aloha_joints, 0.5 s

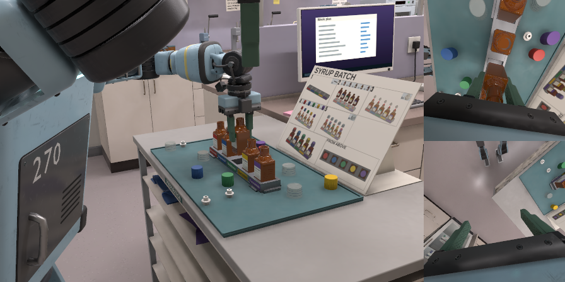R joints 126 18 -73 84 -69 115 -106, 426 -74 400, 0 0 -100, 0 100 0, 110. L joints 77 80 -64 107 -94 91 143, 394 470 110, 0 0 -100, 89 46 0, 42. Torso joints 495. Base. Camera 425 -631 457, -10 95 -31, 100 9 -5
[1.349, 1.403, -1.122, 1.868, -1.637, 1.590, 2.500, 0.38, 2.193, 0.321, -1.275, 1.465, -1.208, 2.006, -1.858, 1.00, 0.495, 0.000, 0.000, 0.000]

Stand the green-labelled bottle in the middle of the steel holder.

[1.320, 1.405, -1.135, 1.867, -1.653, 1.551, 2.497, 0.30, 2.193, 0.321, -1.275, 1.466, -1.208, 2.005, -1.858, 1.00, 0.495, 0.000, 0.000, 0.000]
